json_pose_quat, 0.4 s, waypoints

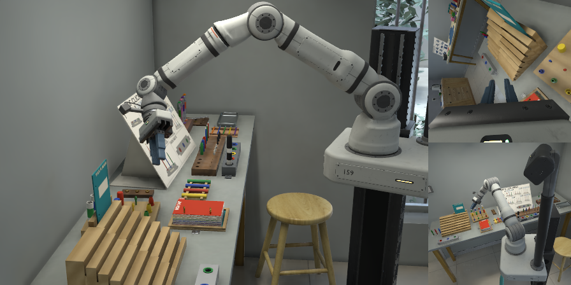R 505 -475 1004, 60 45 -66, -21 -70 -68, 20. Base. Camera 1723 303 1531, -85 -43 -32, -45 89 0
{"arm": {"position": [0.505, -0.475, 1.004], "rotation": [0.320, -0.884, 0.213, -0.264], "gripper": 0.020}, "base": [0.000, 0.000, 0.000]}

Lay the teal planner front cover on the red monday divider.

{"arm": {"position": [0.546, -0.500, 1.021], "rotation": [0.302, -0.844, 0.069, -0.439]}}
